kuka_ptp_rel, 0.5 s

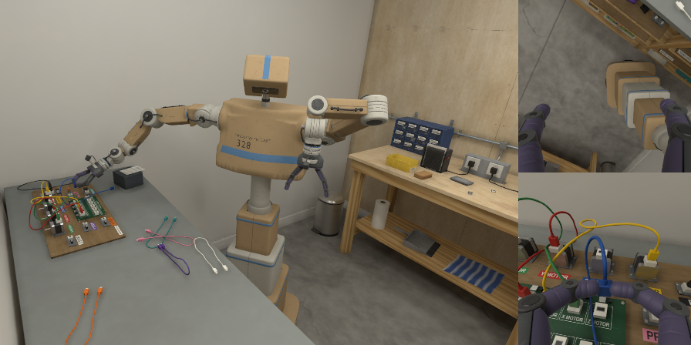R joints -8 86 -59 59 34 -2 -153, 333 -816 109, 79 -43 -45, -47 -88 2, 10, tips 0 -14 130, 0 13 129. L joints 130 40 -104 124 -84 32 -99, 313 262 294, 0 0 -100, 0 -100 0, 126, tips 0 75 146, 0 -74 147. Torso joints 631. Base. Camera 1439 401 814, -89 -26 -38, -30 95 6

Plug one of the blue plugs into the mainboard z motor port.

R: PTP_REL {A1 4.42, A2 -9.76, A3 1.73, A4 -9.44, A5 -1.67, A6 2.77, A7 -3.93}
R: GRIP(0.0)
L: PTP_REL {A1 0.01, A2 -0.01, A3 0.02, A4 0.04, A5 0.01, A6 0.01, A7 0.05}
